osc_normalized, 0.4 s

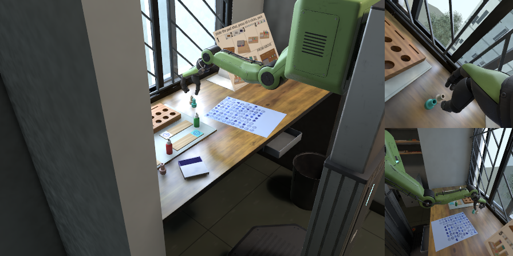R 659 -137 816, 1 -7 -100, 99 15 0, 36, tips 14 21 124, 24 72 125, 7 72 125, -10 40 66. Base. Camera -270 873 1552, 56 -61 -57, -74 -67 -2

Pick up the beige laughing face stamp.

[0.005, -0.006, -0.105, 0.000, 0.000, 0.000, 0.25, 0.000, 0.000, 0.000, 0.000, 0.000, 0.000, 0.000, 0.000, 0.000, 0.000, 0.000, 0.000, 0.000, 0.000, 0.000]
